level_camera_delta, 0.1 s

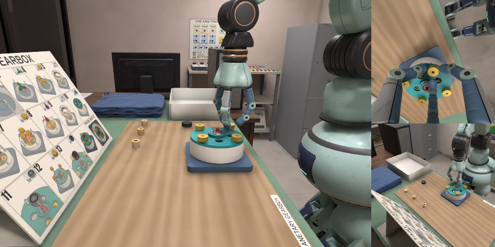R 118 189 605, 0 100 0, 56 0 -83, 32, tips 0 -24 147, 20 12 146, -21 12 147. Base. Camera 288, 0 31 95, 100 -1 0

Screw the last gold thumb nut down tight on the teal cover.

R500503500500441500494t500506500i496498501m505497500 B500500500
